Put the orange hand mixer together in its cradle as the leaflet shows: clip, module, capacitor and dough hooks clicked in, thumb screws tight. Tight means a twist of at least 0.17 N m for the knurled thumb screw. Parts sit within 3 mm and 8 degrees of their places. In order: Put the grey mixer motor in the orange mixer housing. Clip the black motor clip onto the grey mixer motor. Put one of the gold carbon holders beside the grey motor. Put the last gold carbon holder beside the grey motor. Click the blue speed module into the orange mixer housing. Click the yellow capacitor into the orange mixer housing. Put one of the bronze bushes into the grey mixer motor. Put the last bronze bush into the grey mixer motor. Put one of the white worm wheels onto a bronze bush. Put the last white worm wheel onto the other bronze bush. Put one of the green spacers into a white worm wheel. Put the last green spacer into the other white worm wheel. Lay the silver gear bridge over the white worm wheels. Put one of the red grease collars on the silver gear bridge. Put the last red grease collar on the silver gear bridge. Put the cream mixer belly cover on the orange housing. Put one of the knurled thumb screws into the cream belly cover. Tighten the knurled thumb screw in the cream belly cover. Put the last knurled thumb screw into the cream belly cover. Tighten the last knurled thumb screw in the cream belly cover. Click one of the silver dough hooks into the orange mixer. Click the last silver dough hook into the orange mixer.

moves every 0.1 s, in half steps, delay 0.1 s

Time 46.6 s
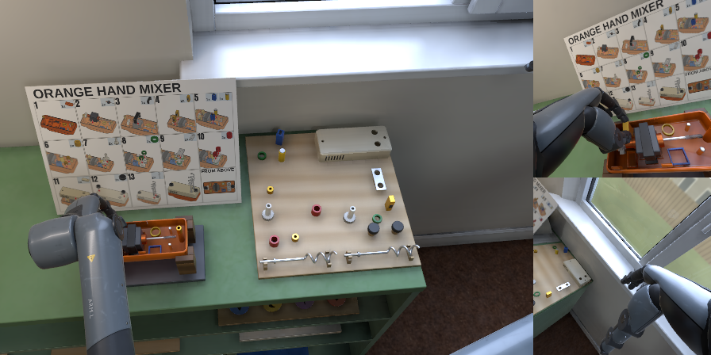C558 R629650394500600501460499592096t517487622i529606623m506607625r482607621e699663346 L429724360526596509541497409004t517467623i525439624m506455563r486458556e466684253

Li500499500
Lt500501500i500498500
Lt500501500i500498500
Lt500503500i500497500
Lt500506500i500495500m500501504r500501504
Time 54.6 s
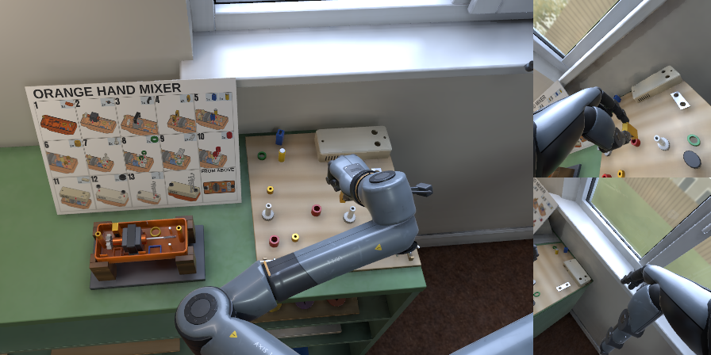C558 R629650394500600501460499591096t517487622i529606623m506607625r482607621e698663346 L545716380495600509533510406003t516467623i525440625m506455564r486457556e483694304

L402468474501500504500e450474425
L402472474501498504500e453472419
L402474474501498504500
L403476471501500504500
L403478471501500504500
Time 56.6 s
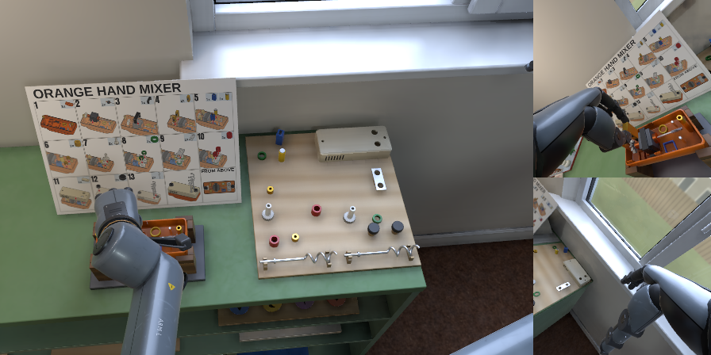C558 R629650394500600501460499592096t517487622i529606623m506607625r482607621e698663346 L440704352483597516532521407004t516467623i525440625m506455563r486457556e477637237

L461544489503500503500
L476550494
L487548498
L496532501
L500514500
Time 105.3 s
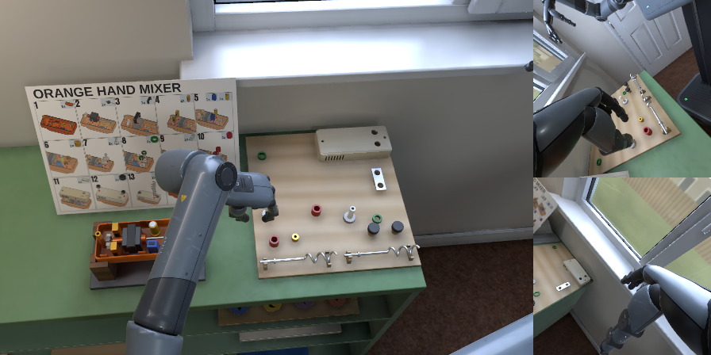C558 R629650394500600501460499592096t517487622i529606623m506607625r482607621e698663346 L503712362507599509402508484011t516473623i525435625m506456575r487460567e466681271

L572560524493524501500
L561554521493522501500
L550552517493518501500
L535550512496514501500
L519544507498510501500
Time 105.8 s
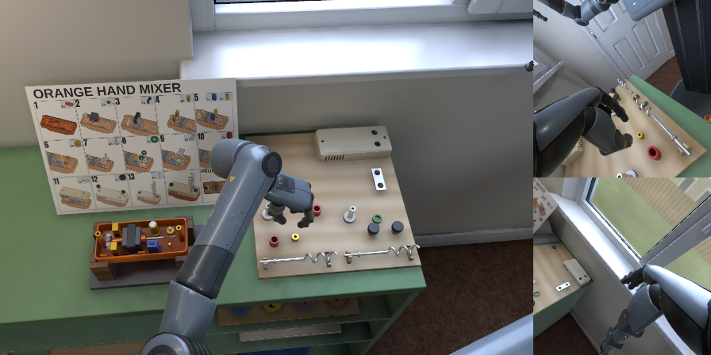C558 R629650394500600501460499592096t517487622i529606623m506607625r482607621e698663346 L521728368507600499400507504011t516473623i525435625m506456575r487460567e473691288

L510532502
hold
hold
hold
hold
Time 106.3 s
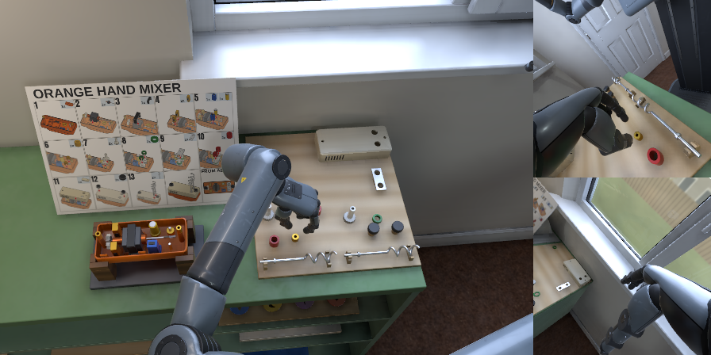C558 R629650394500600501460499592096t517487622i529606623m506607625r482607621e698663346 L524735369506600498401506509011t516473623i525435625m506456575r487460567e475694291

hold
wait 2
L500516500t500503500i500497500
L502532499
L502536499e502506499
L500534500500502500500
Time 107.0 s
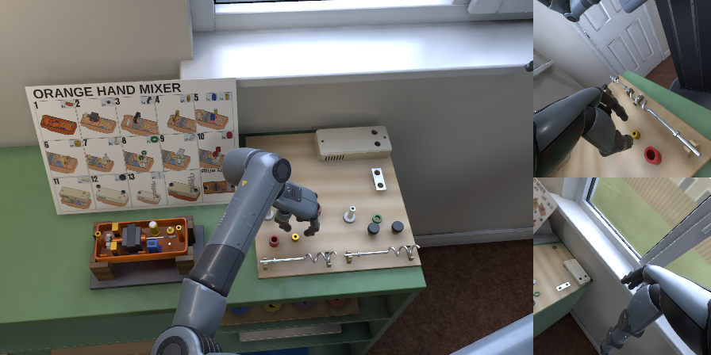C558 R629650394500600501460499592096t517487622i529606623m506607625r482607621e698663346 L525739369506600498401507508015t516475623i525432625m506456575r487460567e475695290

L498528501
L500526497
L499516498
L500508500
L500504500
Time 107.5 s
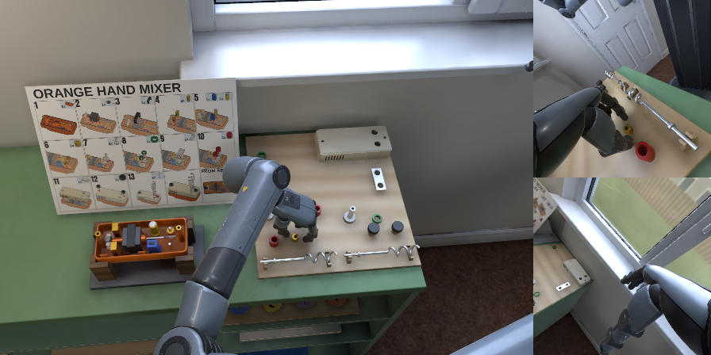C558 R629650394500600501460499592096t517487622i529606623m506607625r482607621e698663346 L524746369506600498401507509016t516476623i525432625m506456575r487460567e476697290

hold
hold
hold
hold
Lt501500500
L500502500
hold
L500500500
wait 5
Lt500499500i500501500
L499502498t500494500i500506500
Lt500489500i499511500
Lt500496499i500503499
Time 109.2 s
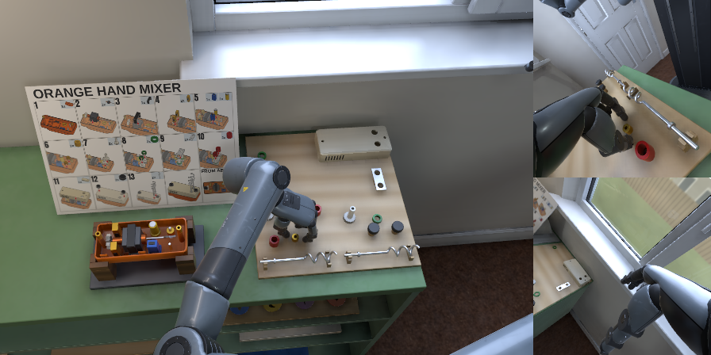C558 R629650394500600501460499592096t517487622i529606623m506607625r482607621e698663346 L524746369506600498401506509014t517475623i525433625m506456575r487460567e476697290

Lt500492498i499507498m500500498r500500498
Lt501488497i499510496m500500497r500500497
Li499511497m500500497
L500498500m500500497r500500497
L500482500m500500497r500500497
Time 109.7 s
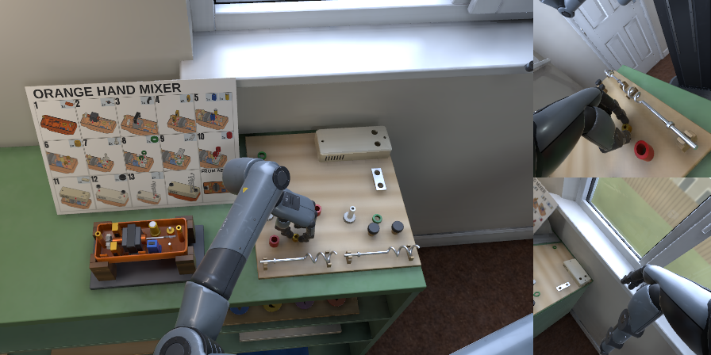C558 R629650394500600501460499592096t517487622i529606623m506607625r482607621e698663346 L524746369506600498401506509001t516466623i525441624m506456572r487460564e476697290

L496464498m500500497r500500497
L481454490500504500500t503491497m500500497r500500497
L462450481500506500500
L444444472500508500500m500500497r500499497
L433442466498510501500
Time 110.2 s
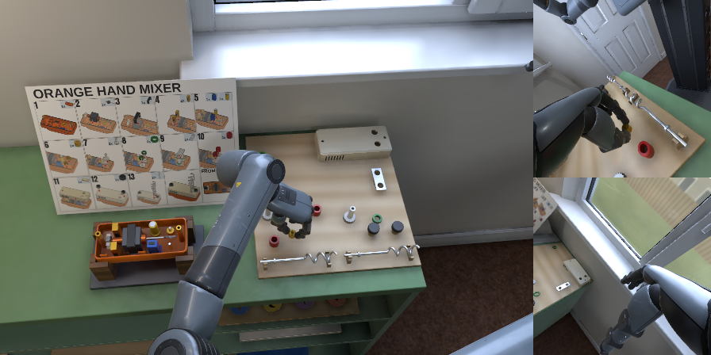C558 R629650394500600501460499592096t517487622i529606623m506607625r482607621e698663346 L520737367506600498401506511001t516466623i525441624m506456568r487460560e473693288

L429442464498510501500m500500497r500499498
L427442466499510498500
L424442465499510498500
L423444467497510500500m500499499r500499499e486462478
L420448469498510501500
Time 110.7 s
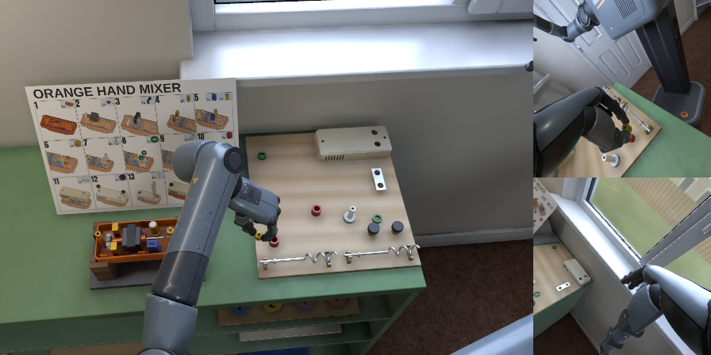C558 R629650394500600501460499592096t517487622i529606623m506607625r482607621e698663346 L501722358506600498402507520001t516466623i525441624m506456564r487458557e468685281

L415454473498510501500e491458489
L409466481499510498500e493448498
L406478490499510498500e497450505
L405496501498510501500e503458524
L410514510498508501500e507466539
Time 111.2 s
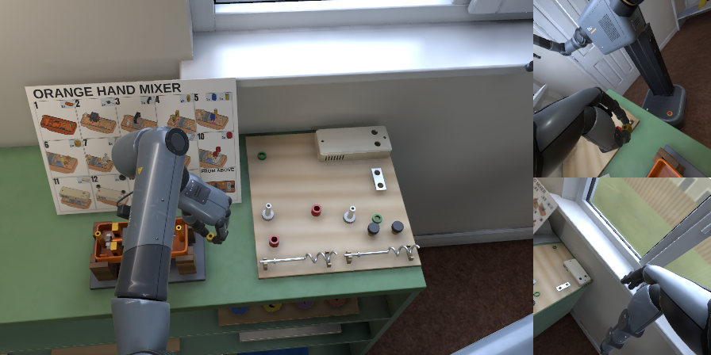C558 R629650394500600501460499592096t517487622i529606623m506607625r482607621e698663346 L477711352507600497405507529001t516466623i525441624m506455563r486458556e466673278

L427526514500508500500e509476543
L444532512500506503500e513494539
L464534508500504503500e509504529
L481534503
L493520501501502502500
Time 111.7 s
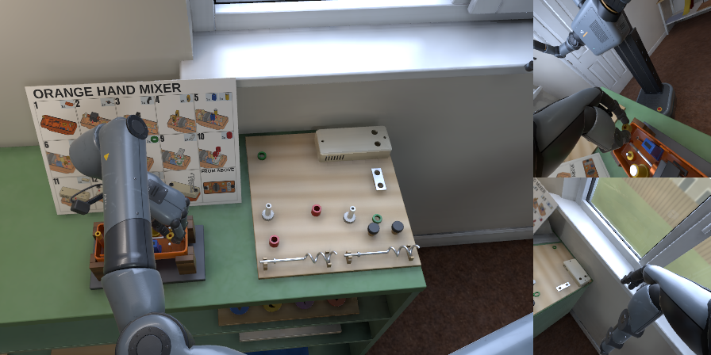C558 R629650394500600501460499592096t517487622i529606623m506607625r482607621e698663346 L460717354506600496407508535001t516466623i525441624m506455563r486458556e469669288

L500508500
hold
hold
hold
hold
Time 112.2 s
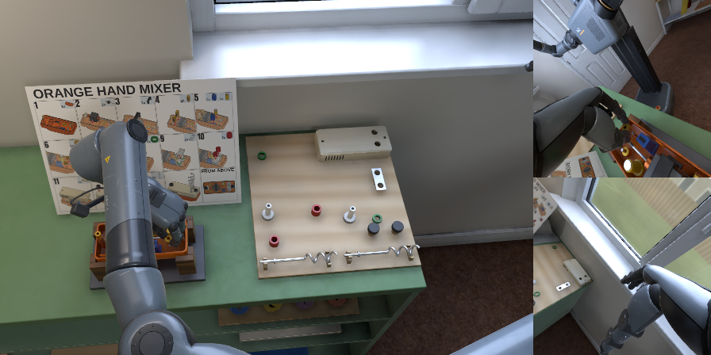C558 R629650394500600501460499592096t517487622i529606623m506607625r482607621e698663346 L459720354506600496407507536001t516466623i525441624m506455563r486458556e469670288

hold
L500502500498500501500
L500506503497500505500
L500508503495500507500
L500508503
L498508501
L500510500
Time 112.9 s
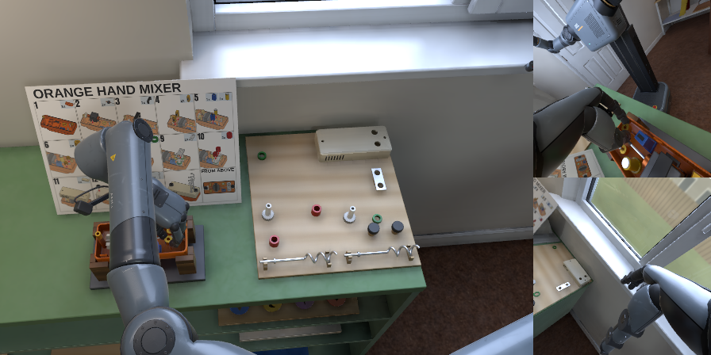C558 R629650394500600501460499592096t517487622i529606623m506607625r482607621e698663346 L459722355502600494407504535001t516466623i525441624m506455563r486458556e469670290

L502510499
L500506500
L500504500
L500504500t504491498
L500504500
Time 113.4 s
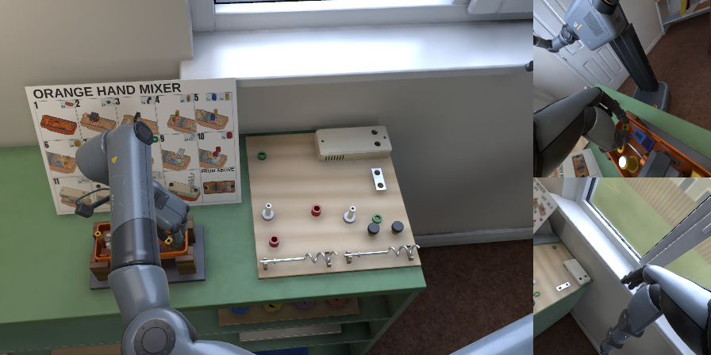C558 R629650394500600501460499592096t517487622i529606623m506607625r482607621e698663346 L459724355503600494407505535002t516466623i525441624m506455563r486458556e469671290

hold
L500502500
L500504500
hold
hold
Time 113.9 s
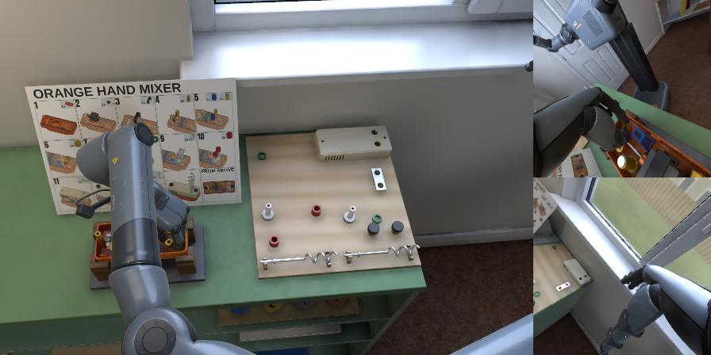C558 R629650394500600501460499592096t517487622i529606623m506607625r482607621e698663346 L459725355503600494407505535002t518467623i525441624m506455563r486458556e470671290

hold
hold
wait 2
Lt501495499i500505499
Lt500501500i500501500
Li500499500
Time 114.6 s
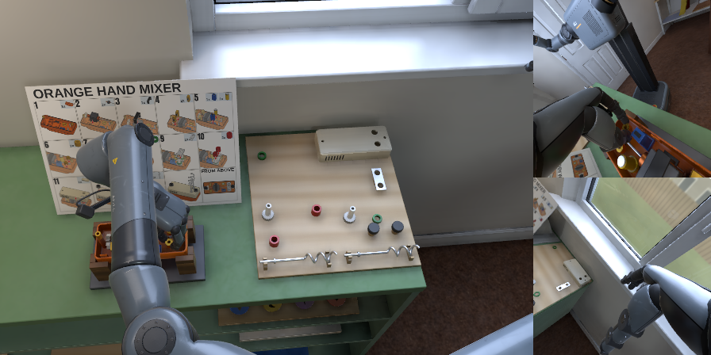C558 R629650394500600501460499592096t517487622i529606623m506607625r482607621e698663346 L459725355503600494407505535003t517467623i525441625m506455563r486458556e470671290

Lt500502500i500499500
Lt500502500i500498500
Lt500503500i500497500
Lt500506500i501494500m500501504r500501504
Li501494500m500500506r500502506
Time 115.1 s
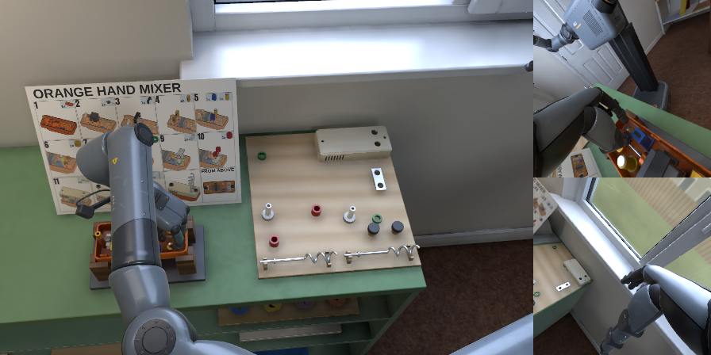C558 R629650394500600501460499592096t517487622i529606623m506607625r482607621e698663346 L459725355503600494407504535008t517471623i525437625m506455564r486458556e469671290

Lt500504500m500500506r500502507
Li500497500m500500506r500501505
Li500497500m500500505r500500504
Li500497501m500501504
L502494499i500497501m500500503r500500502
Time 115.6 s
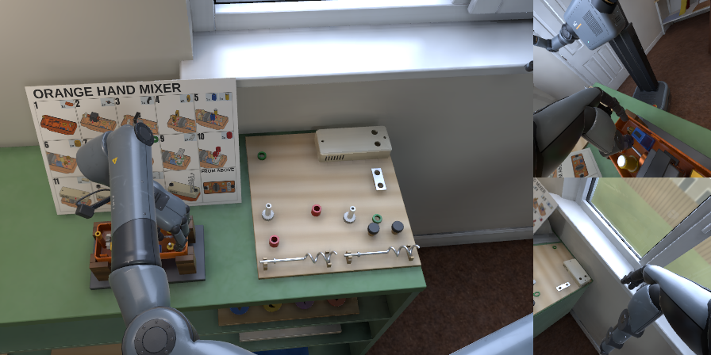C558 R629650394500600501460499592096t517487622i529606623m506607625r482607621e698663346 L459725355503600494407505535014t517475623i525433624m506456573r487460565e470671290

L502480499m500500503
L508468503
L521466511m500500501e500474503
Re498500501 L530474516i500501500m500500499e502472506
L530484516m500500499
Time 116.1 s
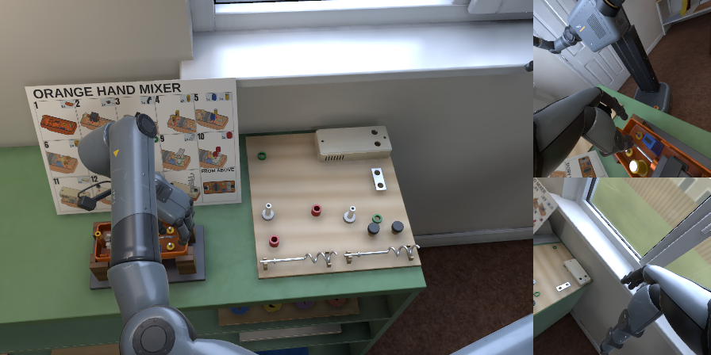C558 R629650394500600501460499591096t517487622i529606623m506607625r482607621e698663346 L461718356502600494407504535016t517475623i526430625m506456576r487460567e469668290

L522492510
L510496505500500500500
hold
hold
hold
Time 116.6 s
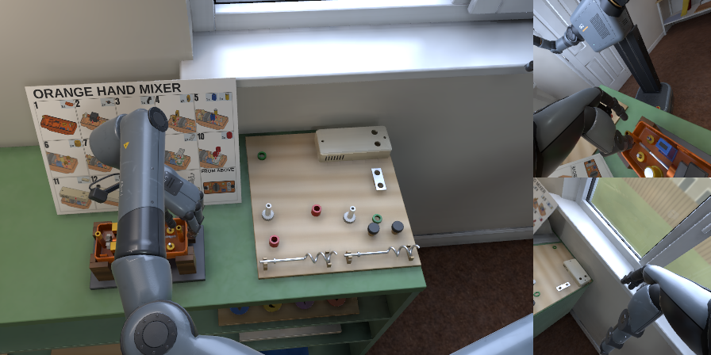C558 R629650394500600501460499592096t517487622i529606623m506607625r482607621e698663346 L465717358502600494407504535015t517476623i525431625m506456575r487460567e470666291

Lt500501500i500498500m500500501
Lt499509502i501489502m500499512
Lt499522502i502479502m500485535
Lt500531499i503470499m500462545
Lt501528496i503474496m500442534
Lm500458515
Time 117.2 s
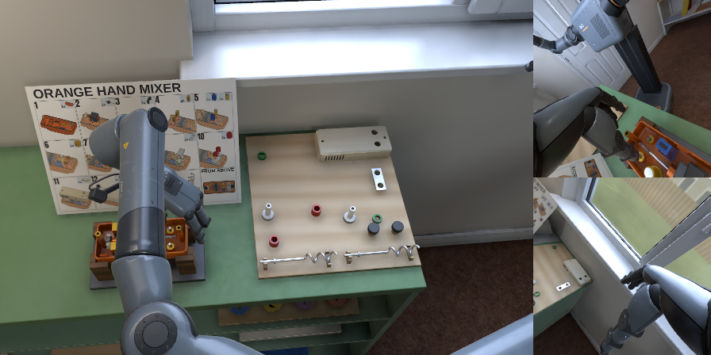C558 R629650394500600501460499592096t517487622i529606623m506607625r482607621e698663346 L465717358502600494407504535066t516501625i528404626m506432618r487460567e470666291

Lt500508498m500474501
Lm500488499
hold
Lm500497500
L507498505500498500500t500495502i500505501m500508500
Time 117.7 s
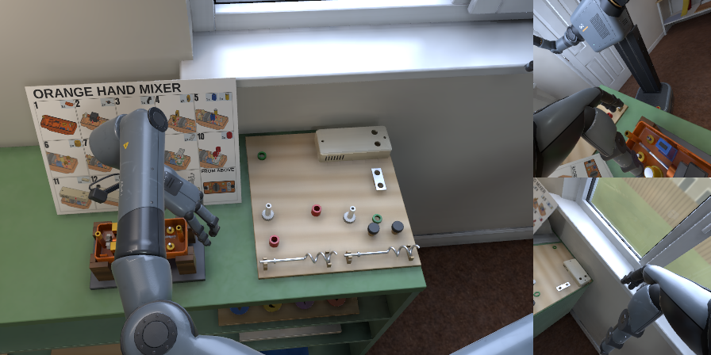C558 R629650394500600501460499592096t517487622i529606623m506607625r482607621e698663346 L465717358502600494407504535096t517513622i529396624m506393624r487460567e470666291

L522494513500496500500t500489502i499511501m500512500
L544498525502492499500t500489501i499510500m500512500
L568508538503488500500t500490500i499507498m500512500
L588516548504486499500t500489500i499507499m500512500e506504513
L596518551503484497500t500487500i499511500m500512500
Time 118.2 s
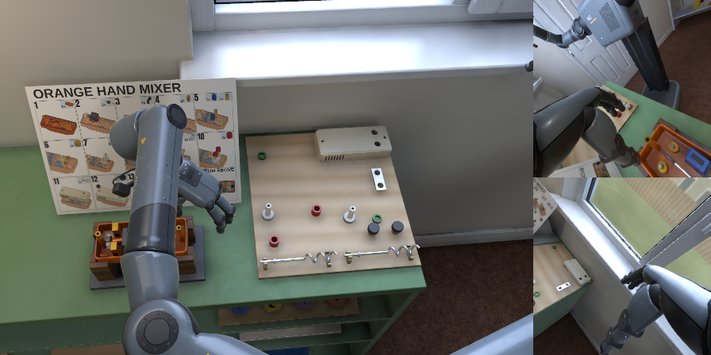C558 R629650394500600501460499592096t517487622i529606623m506607625r482607621e698663346 L477718365502600495404504529074t517500623i528409625m506410625r487460567e470667292

L594518553503484497500t500487500i499513500m500512500
L593520551503484497500t500488500i499512500m500512500
L585520548505484496500t500490500i499512500m500512500
L573518540506486498500t500491500i499512500m500511500e511508522
L556520530504490499500t500491500i500505500m500505500
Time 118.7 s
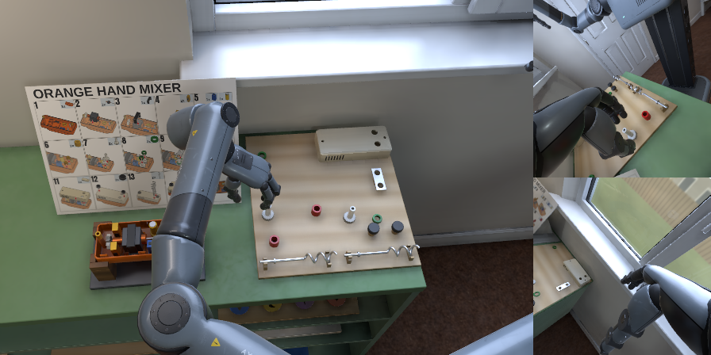C558 R629650394500600501460499592096t517487622i529606623m506607625r482607621e698663346 L501723378505600498401505515037t517482624i526428625m506429625r487460567e473671298

L540522521t500498500m500501500
L522520513502498499500t500497499i500503499m500503499r500500499
L510510505t500499500i500503500m500502500r500500501
Lt500499500i500501500m500501500r500500501
L499500498t500495500i500501500m500501500r500500499
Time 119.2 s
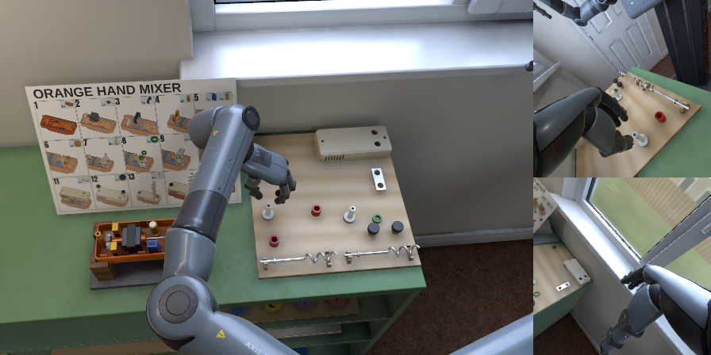C558 R629650394500600501460499592096t517487622i529606623m506607625r482607621e698663346 L509727382506600499401506511025t517475623i525434624m506434624r487460567e476673302

Lt500498500m500501500r500500499
Lt500498500
Lt500495499i500503499m500503499r500500499
Lt500499500i500499500m500499500r500500501
Lr500500501
Li500498501
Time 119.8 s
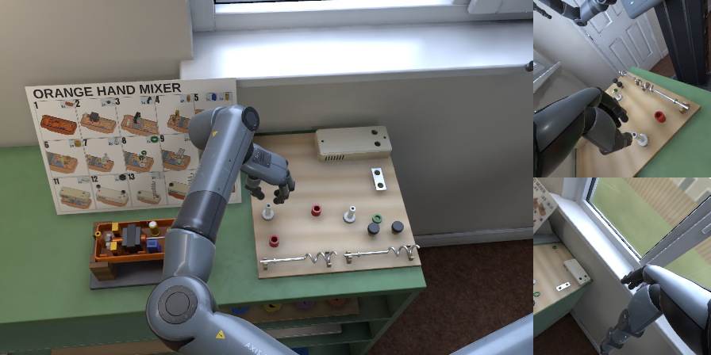C558 R629650394500600501460499592096t517487622i529606623m506607625r482607621e698663346 L508727382506600500401506511019t517471623i525435624m506435624r487460566e475673302

hold
L500508500
L499524498500498500500t500501500
L499534498
L499534498
L500530500
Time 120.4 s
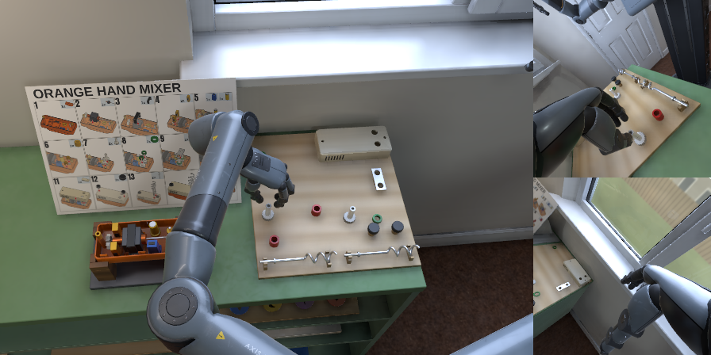C558 R629650394500600501460499592096t517487622i529606623m506607625r482607621e698663346 L508731382506600499401506511022t517472623i525434625m506434624r487460567e476675301

L500528500
L500522500
hold
hold
hold
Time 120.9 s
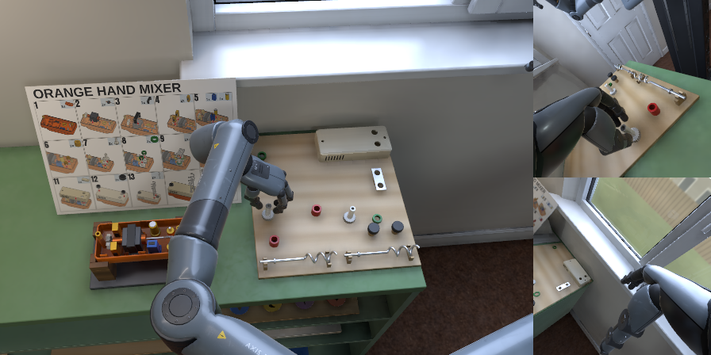C558 R629650394500600501460499592096t517487622i529606623m506607625r482607621e698663346 L508738382506600499401506511022t517472623i525434625m506434624r487460567e476678302

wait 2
Lt500496500i499506500m500504500
hold
Lt500496500i499506499m500505500
Lt500496500i499506499m500505500
Li500505500m500505500
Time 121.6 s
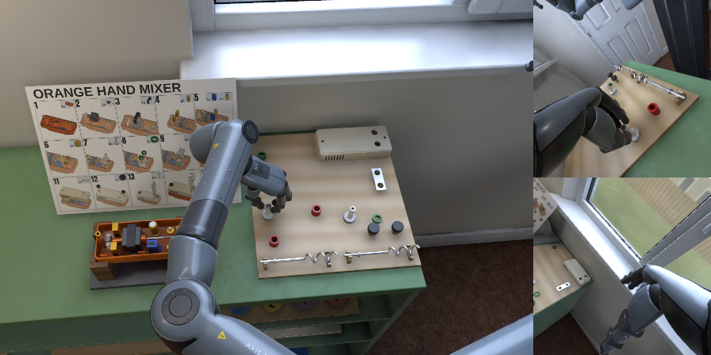C558 R629650394500600501460499592096t517487622i529606623m506607625r482607621e698663346 L508737382506600500401506511012t517468623i525440624m506439624r487460567e476677302

Lt500497500m500505500
Lt500496500i500504500m500505500
Lt500501500i499505500m500505500
Lt500497499i500502499m500501499r500500499
Lt501491497i500503498m500502498r500500497
